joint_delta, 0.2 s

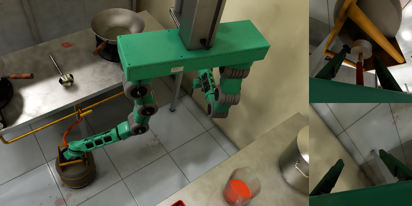R joints 14 -17 14 89 33 -104 19, 346 -323 386, 0 0 -100, 0 100 0, 104. L joints 87 -18 16 72 48 -69 -53, 123 608 312, 43 21 -88, -46 89 -2, 76. Torso joints 26. Base. Camera -776 442 1886, 58 -22 -78, -28 -96 7

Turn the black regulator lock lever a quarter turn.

L485505504499471487506500 B500500500
